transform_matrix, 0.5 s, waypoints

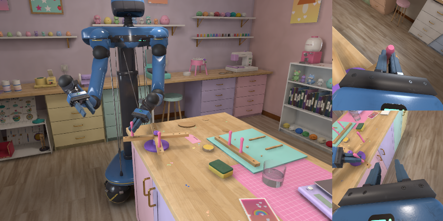R 631 -363 229, 71 39 -59, 48 -87 0, 40. L 661 -154 115, 48 -69 -54, -82 -57 1, 12. Base. Camera 1737 -382 594, -88 35 -33, 37 93 -1
right matrix: 0.512 0.485 0.709 0.631 0.288 -0.875 0.390 -0.363 0.809 0.004 -0.587 0.229; gripper: 0.040
left matrix: 0.317 -0.819 0.478 0.661 -0.441 -0.573 -0.691 -0.154 0.840 0.008 -0.543 0.115; gripper: 0.012
base: 0.000 0.000 0.000

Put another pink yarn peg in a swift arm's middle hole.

right matrix: 0.513 0.485 0.708 0.631 0.287 -0.875 0.390 -0.363 0.809 0.003 -0.588 0.229
left matrix: 0.311 -0.816 0.488 0.661 -0.433 -0.578 -0.691 -0.154 0.846 0.004 -0.533 0.108; gripper: 0.000
base: 0.000 0.000 0.001
